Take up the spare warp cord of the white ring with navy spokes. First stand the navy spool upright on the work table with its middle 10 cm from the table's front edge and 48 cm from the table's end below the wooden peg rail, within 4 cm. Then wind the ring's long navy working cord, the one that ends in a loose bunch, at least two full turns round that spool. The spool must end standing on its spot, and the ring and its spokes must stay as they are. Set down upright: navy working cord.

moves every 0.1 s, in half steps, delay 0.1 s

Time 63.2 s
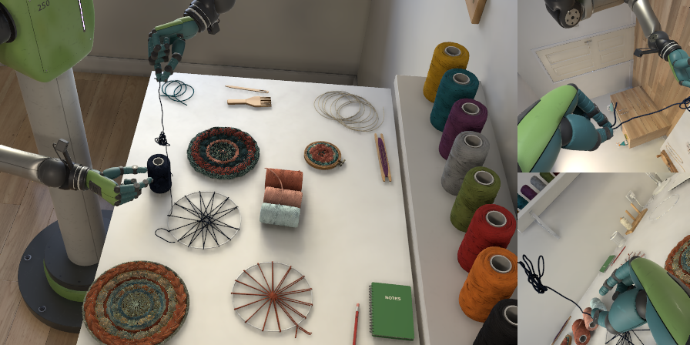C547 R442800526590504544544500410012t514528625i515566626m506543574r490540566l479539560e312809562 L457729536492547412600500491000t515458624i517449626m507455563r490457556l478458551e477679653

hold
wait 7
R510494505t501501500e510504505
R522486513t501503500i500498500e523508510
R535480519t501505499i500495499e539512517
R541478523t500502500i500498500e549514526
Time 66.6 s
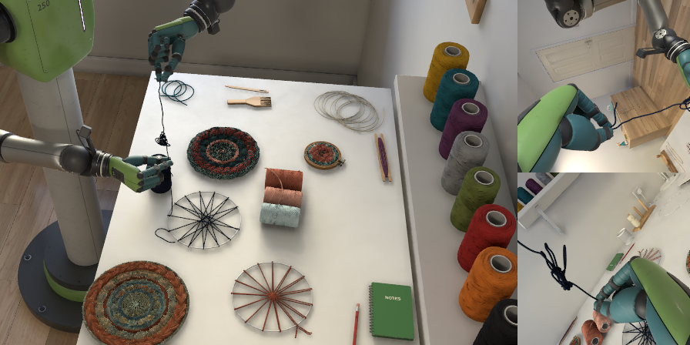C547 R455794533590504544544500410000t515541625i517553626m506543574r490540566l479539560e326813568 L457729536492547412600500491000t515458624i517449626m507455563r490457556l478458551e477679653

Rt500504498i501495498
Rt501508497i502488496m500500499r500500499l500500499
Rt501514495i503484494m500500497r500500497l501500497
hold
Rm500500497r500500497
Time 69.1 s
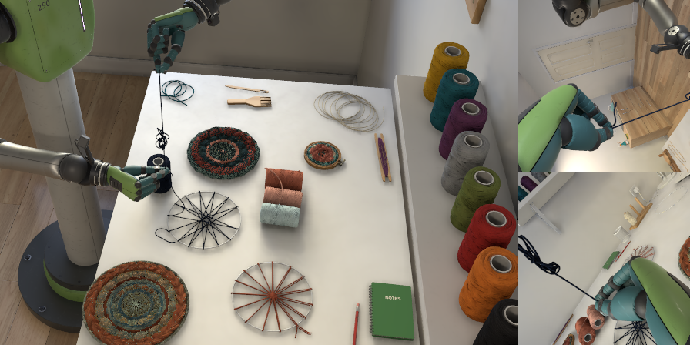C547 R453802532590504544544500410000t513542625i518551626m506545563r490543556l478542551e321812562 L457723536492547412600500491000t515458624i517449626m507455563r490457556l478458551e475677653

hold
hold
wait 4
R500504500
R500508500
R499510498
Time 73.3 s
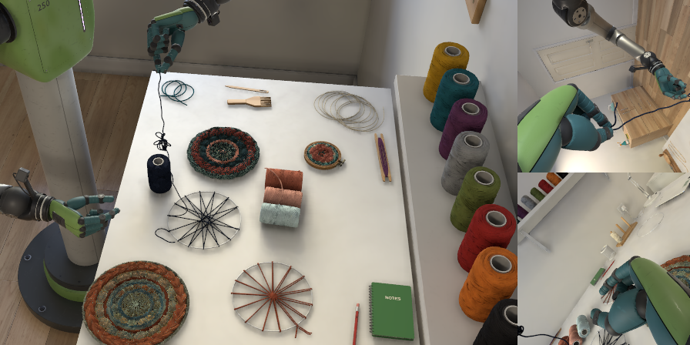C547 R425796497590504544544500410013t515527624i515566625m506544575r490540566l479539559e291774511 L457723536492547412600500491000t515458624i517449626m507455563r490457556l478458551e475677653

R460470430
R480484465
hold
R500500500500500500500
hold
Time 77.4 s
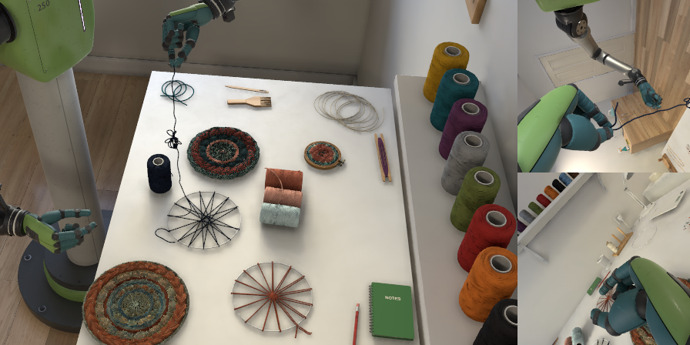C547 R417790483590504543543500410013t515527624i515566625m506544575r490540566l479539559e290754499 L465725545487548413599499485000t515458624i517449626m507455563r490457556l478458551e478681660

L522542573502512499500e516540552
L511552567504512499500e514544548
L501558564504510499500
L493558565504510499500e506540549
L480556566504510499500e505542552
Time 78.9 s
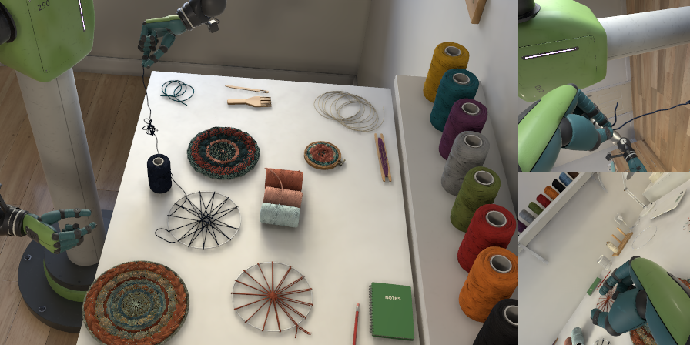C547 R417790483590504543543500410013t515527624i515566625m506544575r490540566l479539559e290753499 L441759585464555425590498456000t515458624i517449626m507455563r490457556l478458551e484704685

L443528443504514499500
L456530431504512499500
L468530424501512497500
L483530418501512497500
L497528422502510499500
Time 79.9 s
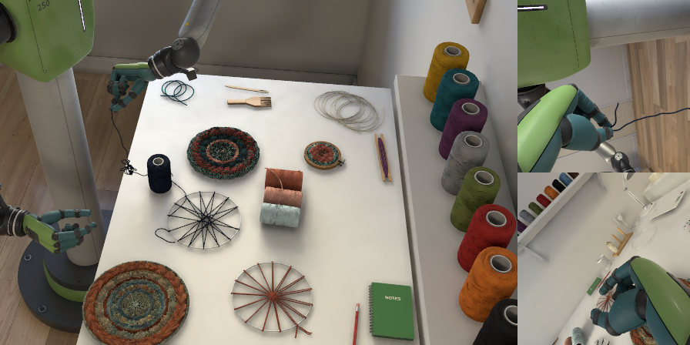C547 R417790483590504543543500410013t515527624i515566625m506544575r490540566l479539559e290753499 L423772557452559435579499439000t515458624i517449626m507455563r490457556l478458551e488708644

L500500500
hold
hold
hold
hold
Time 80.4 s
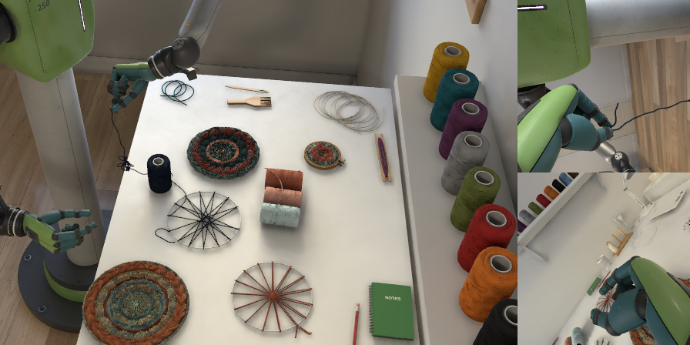C547 R417790483590504543543500410013t515527624i515566625m506544575r490540566l479539559e290753499 L424772557452559435580498439000t515458624i517449626m507455563r490457556l478458551e488708644

hold
hold
hold
hold
hold
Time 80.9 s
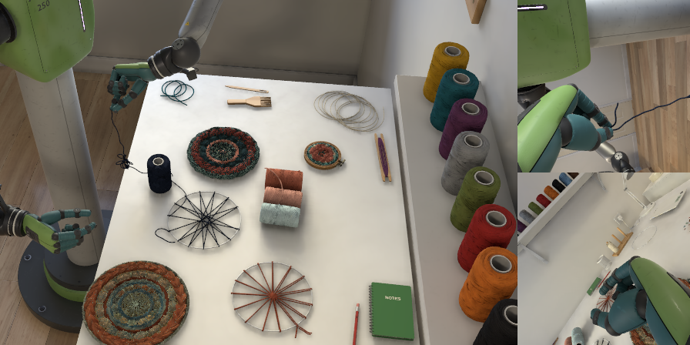C547 R417790483590504543543500410013t515527624i515566625m506544575r490540566l479539559e290753499 L424772557452559435580498439000t515458624i517449626m507455563r490457556l478458551e488708644

hold
hold
hold
hold
hold
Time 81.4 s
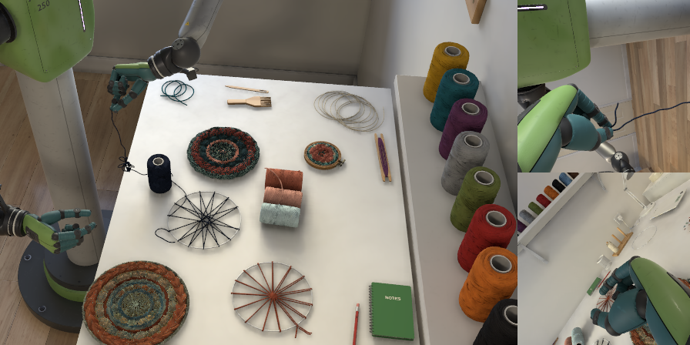C547 R417790483590504543543500410013t515527624i515566625m506544575r490540566l479539559e290753499 L424772557452559435580498439000t515458624i517449626m507455563r490457556l478458551e488708644

hold
hold
hold
hold
hold
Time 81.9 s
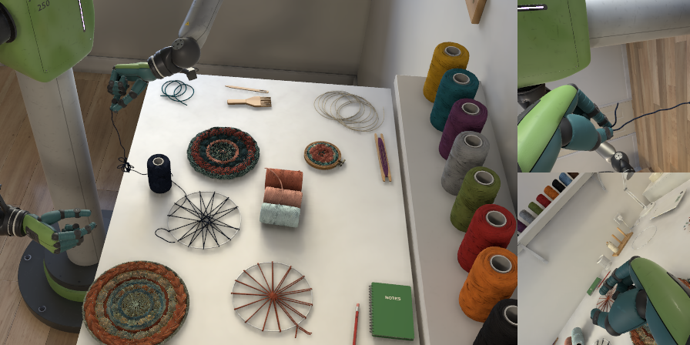C547 R417790483590504543543500410013t515527624i515566625m506544575r490540566l479539559e290753499 L424772557452559435580498439000t515458624i517449626m507455563r490457556l478458551e488708644

hold
hold
hold
hold
hold
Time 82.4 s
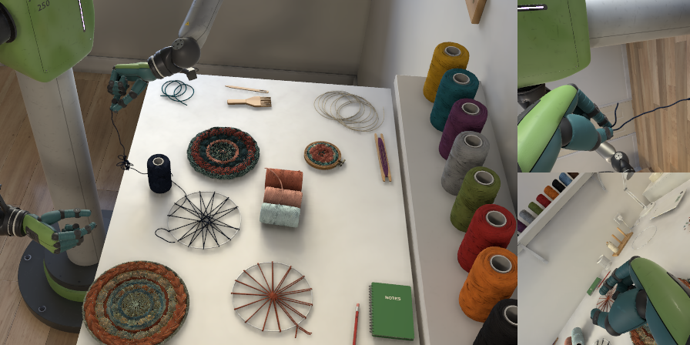C547 R417790483590504543543500410013t515527624i515566625m506544575r490540566l479539559e290753499 L424772557452559435580498439000t515458624i517449626m507455563r490457556l478458551e488708644

hold
hold
hold
hold
hold
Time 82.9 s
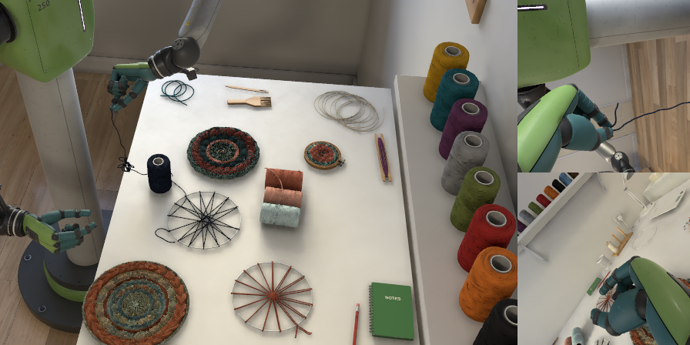C547 R417790483590504543543500410013t515527624i515566625m506544575r490540566l479539559e290753499 L424772557452559435580498439000t515458624i517449626m507455563r490457556l478458551e488708644

hold
hold
hold
hold
hold
hold
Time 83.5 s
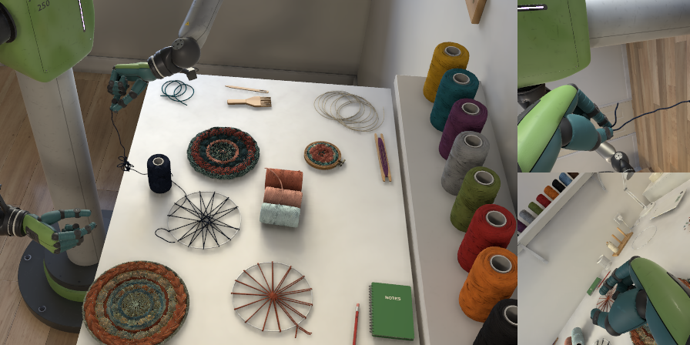C547 R417790483590504543543500410013t515527624i515566625m506544575r490540566l479539559e290753499 L424772557452559435580498439000t515458624i517449626m507455563r490457556l478458551e488708644

hold
L508506482500502500500e496498478
L517514461502506499500e493506455
L531524443504510499500
L548530434501512497500
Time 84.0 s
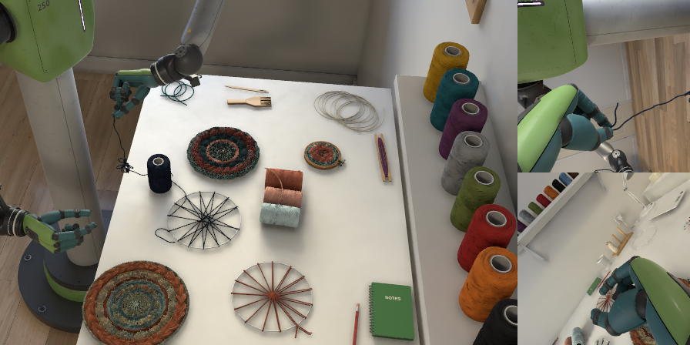C547 R417790483590504543543500410013t515527624i515566625m506544575r490540566l479539559e290754499 L426774552450560437578499437000t515458624i517449626m507455563r490457556l478458551e487708640

L562532439501512497500
L572530453504512499500
L580532469504512499500
L586532484503512497500e486530458
L587532503503512497500e488526470
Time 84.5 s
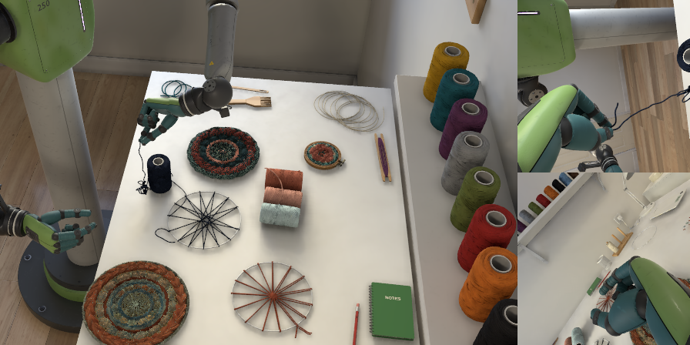C547 R417790483590504543543500410013t515527624i515566625m506544575r490540566l479539559e290754499 L445782540444562446569500428000t515458624i517449626m507455563r490457556l478458551e484719623

L584532519503512497500e493528483
L577532539501510497500e503524503
L567530556501506497500
L552528572
L534526581500502500500
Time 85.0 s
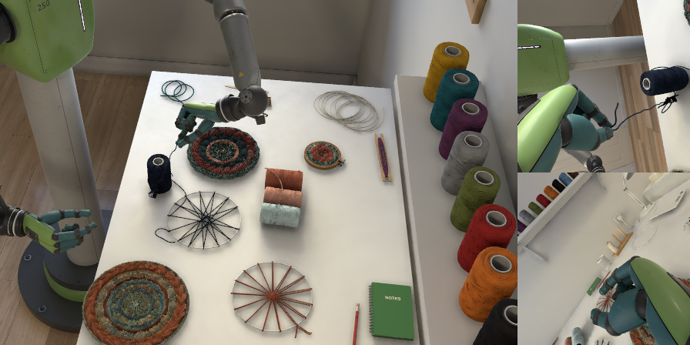C547 R417790483590504543543500410013t515527624i515566625m506544575r490540566l479539559e290753499 L465791549440564452563500422000t515458624i517449626m507455563r490457556l478458551e483725622

L517526588
L497526587e523488575
L477526584e517484573
L459526576
L441528564
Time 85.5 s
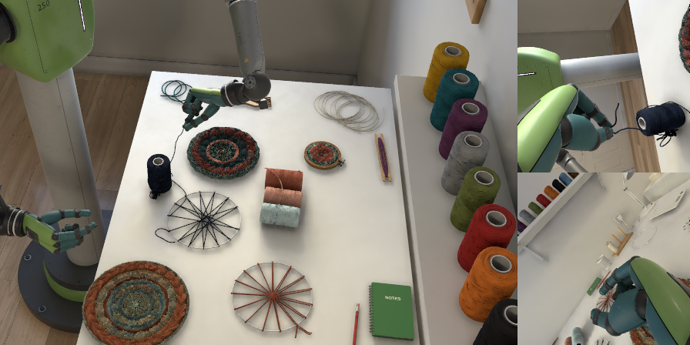C547 R417790483590504543544500410013t515527624i515566625m506544575r490540566l479539559e290753499 L465798572440564452563500422000t515458624i517449626m507455563r490457556l478458551e489724641

L429526549e506510549
L419528529e505524535
L416528509
L418530487
L422530466
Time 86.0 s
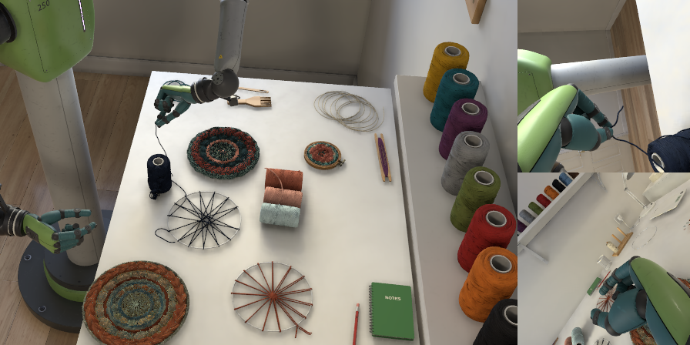C547 R417790483590504543543500410013t515527624i515566625m506544575r490540566l479539559e290753499 L444806581440564452563500422000t515458624i517449626m507455563r490457556l478458551e491727652

L437530447
L451528440
L473518459
hold
L500500500
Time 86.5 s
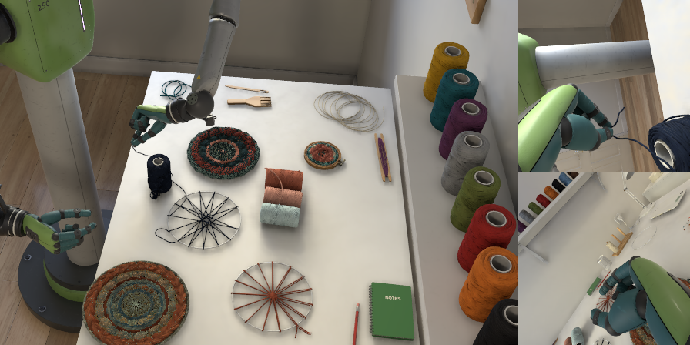C547 R417790483590504543543500410013t515527624i515566625m506544575r490540566l479539559e290754499 L431813569440564452562500422000t515458624i517449626m507455563r490457556l478458551e489734638

hold
L503500501
L512502515501500497500
L525504531505500496500e505482518
L541506546506502493500
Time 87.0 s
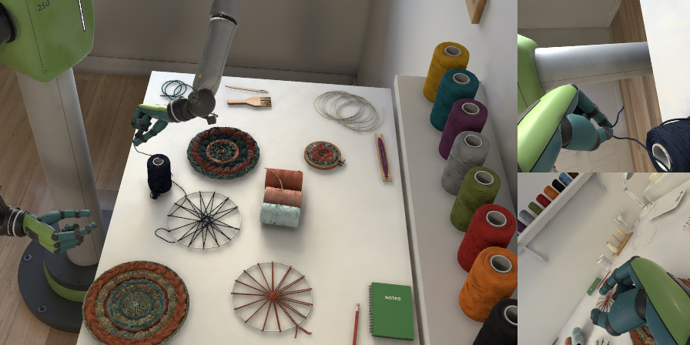C547 R417790483590504543543500410013t515527624i515566625m506544575r490540566l479539559e290753499 L432813570441565452562500422000t515458624i517449626m507455563r490457556l478458551e489734640

L555508554507502491500
L566514549507502491500
L572520541507504491500e504502526
L574526531507504491500e502516521
L576530524507502491500
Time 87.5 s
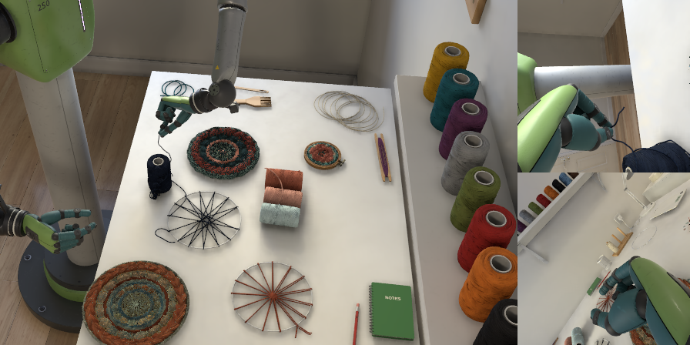C547 R417790483590504543543500410013t515527624i515566625m506544575r490540566l479539559e290753499 L450817584445572458561500420000t515458624i517449626m507455563r490457556l478458551e491730648

L573534517507502491500
L567538513507502491500
L560540507506502493500
L559544503504502494500e492542486
L559546503504502494500e492546484
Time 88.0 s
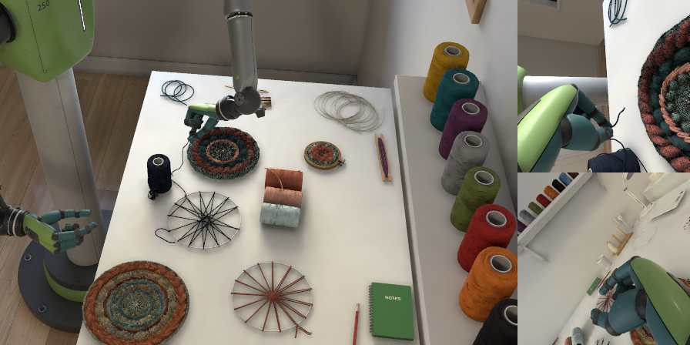C547 R417790483590504543543500410013t515527624i515566625m506544575r490540566l479539559e290754499 L469827588450578464559500419000t515458624i517449626m507455563r490457556l478458551e490736647

L555542502504502494500
L534526500502500495500
hold
hold
hold
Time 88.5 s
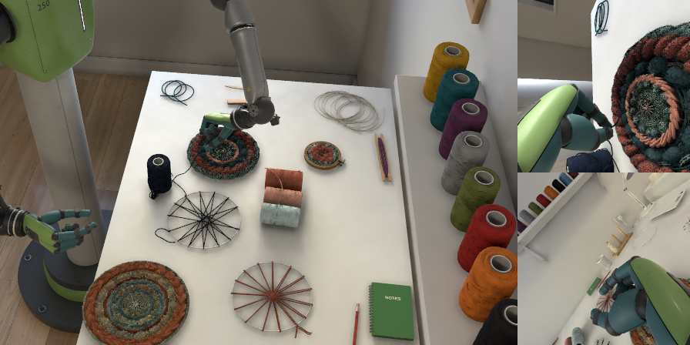C547 R417790483590504543543500410013t515527624i515566625m506544575r490540566l479539559e290754499 L478834588452581466559500419000t515458624i517449626m507455563r490457556l478458551e488744643

hold
L502502510
L502504521
L502504532
L502506538
L503506540
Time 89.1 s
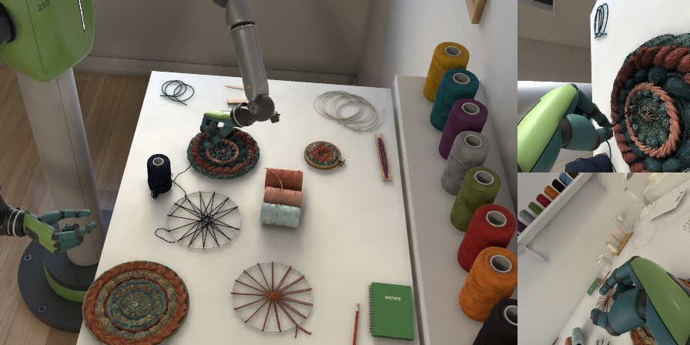C547 R417790483590504543543500410013t515527624i515566625m506544575r490540566l479539559e290753499 L478835592452581465559500419000t515458624i517449626m507455563r490457556l478458551e489743646

L501504536
L502502532
L501502530
L498502529
L497502527e500508532
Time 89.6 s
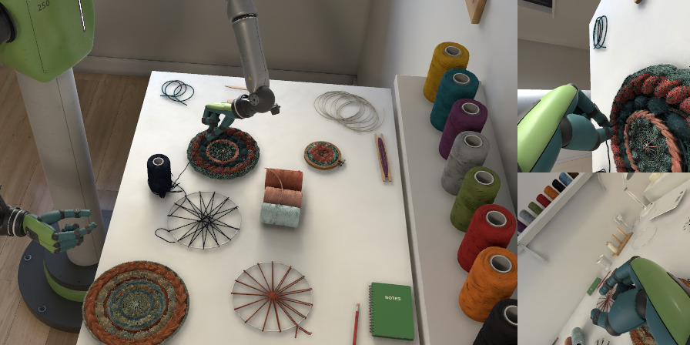C547 R417790483590504543543500410013t515527624i515566625m506544575r490540566l479539559e290753499 L479836602452581465559500419000t515458624i517449626m507455563r490457556l478458551e490742654

L499502515e499512524
L500500506
hold
hold
hold
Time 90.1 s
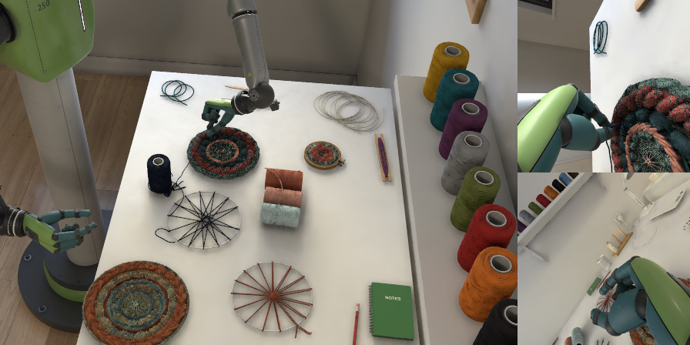C547 R417790483590504543543500410013t515527624i515566625m506544575r490540566l479539559e290753499 L478836606452581465559500419000t515458624i517449626m507455563r490457556l478458551e490743659

hold
L483502511
L459502522
L435500532501500497500
L418500532
L408500527501500497500
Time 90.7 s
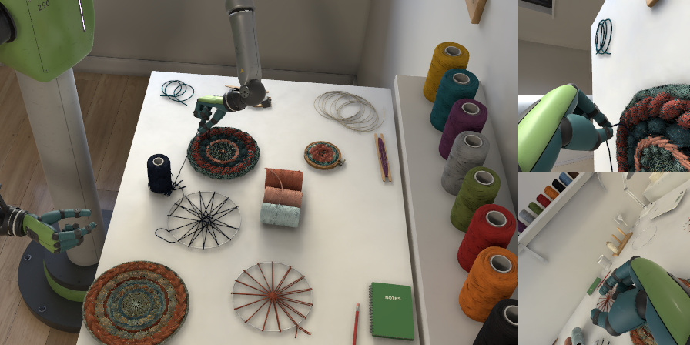C547 R417790483590504543543500410013t515527624i515566625m506544575r490540566l479539559e290753499 L470837610453581466559500419000t515458624i517449626m507455563r490457556l478458551e490742665

L405500520504500499500
L405500509504500499500e495514519
L401500500
L404500490501498497500
L408500480
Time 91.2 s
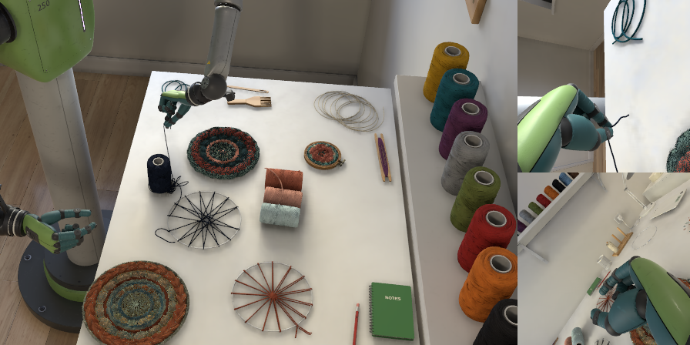C547 R417790483590504543544500410013t515527624i515566625m506544575r490540566l479539559e290753499 L444837614455583467559500419000t515458624i517449626m507455563r490457556l478458551e489744671

L410500466502500499500
L414500454502500499500
L424500442501500497500
L429500433501500497500e492518409
L439500425501500497500
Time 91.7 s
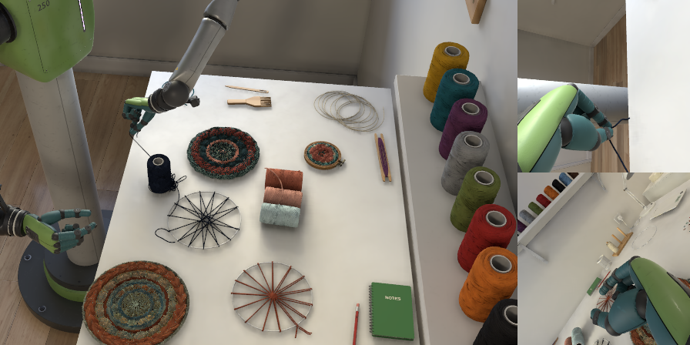C547 R417790483590504543543500410013t515527624i515566625m506544575r490540566l479539559e290754499 L420837603457585468559500420000t515458624i517449626m507455563r490457556l478458551e489749655

L449498419503498497500
L458498413
L467498414501500497500
L482498449
L493498483
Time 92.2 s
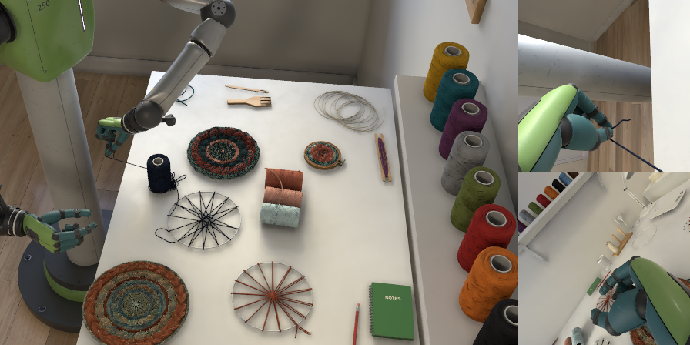C547 R417790483590504543543500410013t515527624i515566625m506544575r490540566l479539559e290754499 L407837581460587470560500420000t515458624i517449626m507455563r490457556l478458551e482753630

R501500502
hold
L501500497
L503500480500498500500
L505500457
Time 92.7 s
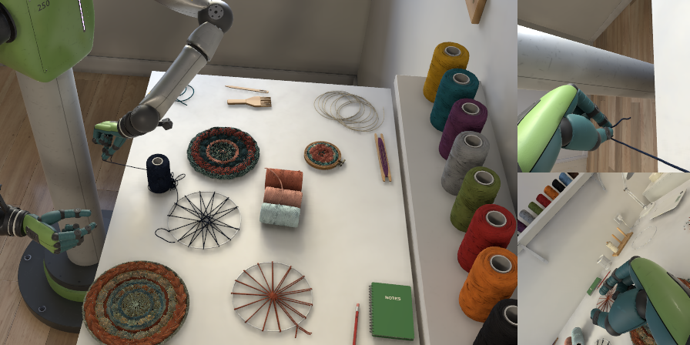C547 R417790483590504543543500410013t515527624i515566625m506544575r490540566l479539559e290754499 L406837578460587470560500420000t515458624i517449626m507455563r490457556l478458551e482754628

L510500432500496500500
L517498412500494500500
L526498406500494500500
L534500405499494498500
L546504414499494498500
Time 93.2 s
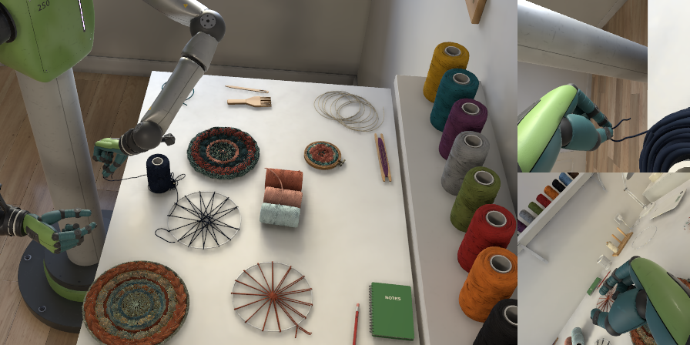C547 R417790483590504543543500410013t515527624i515566625m506544575r490540566l479539559e290754499 L409836562461587469563501422000t515458624i517449626m507455563r490457556l478458551e476756618

L560504421499494498500
L573504433499492498500
L580504446499494498500e477516479
L582504464497504499500e475526484
L582502479495514498500e472526483
